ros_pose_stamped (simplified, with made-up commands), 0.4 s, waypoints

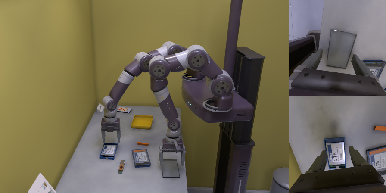R 537 -61 881, -1 -7 -100, -99 11 0, 70. L 252 157 860, 0 0 -100, 99 -15 0, 94. Base. Camera 570 1360 1736, -14 -91 -39, -99 15 1
right_pose: {position: {x: 0.5374, y: -0.0615, z: 0.8815}, orientation: {x: 0.667, y: -0.744, z: 0.025, w: 0.026}}
right_gripper: {position: 0.0703}
left_pose: {position: {x: 0.2518, y: 0.1568, z: 0.8595}, orientation: {x: -0.757, y: -0.653, z: 0.000, w: 0.003}}
left_gripper: {position: 0.0935}
base: {forward: 0.0000, left: 0.0000, turn_left: 0.000}

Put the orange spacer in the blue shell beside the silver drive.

right_pose: {position: {x: 0.4554, y: -0.0697, z: 0.8815}, orientation: {x: 0.869, y: -0.494, z: -0.001, w: 0.001}}
left_pose: {position: {x: 0.2526, y: 0.1566, z: 0.8595}, orientation: {x: -0.754, y: -0.657, z: 0.000, w: 0.001}}
left_gripper: {position: 0.0940}
base: {forward: -0.0002, left: 0.0001, turn_left: 0.001}
